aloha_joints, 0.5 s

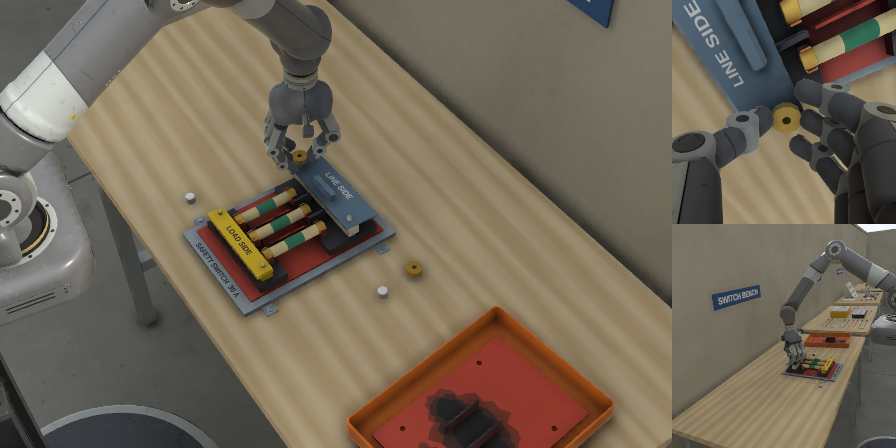R joints -2 48 20 99 -32 47 -142, 586 170 964, -6 2 -100, -95 31 6, 24, tips 0 -22 175, 30 18 177, 0 25 179, -30 17 177. Torso joints 909. Base. Camera 136 -1093 2293, 25 61 -75, 91 -42 -4
[-0.029, 0.832, 0.349, 1.723, -0.562, 0.813, -2.486, 0.16, 0.000, -0.022, 0.175, 0.030, 0.018, 0.177, 0.000, 0.025, 0.179, -0.030, 0.017, 0.177, 0.909, 0.000, 0.000, 0.000]

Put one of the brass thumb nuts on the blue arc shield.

[-0.033, 0.851, 0.345, 1.720, -0.567, 0.796, -2.481, 0.06, 0.000, -0.016, 0.173, 0.030, 0.018, 0.177, 0.000, 0.014, 0.176, -0.030, 0.017, 0.177, 0.909, 0.000, 0.000, 0.000]
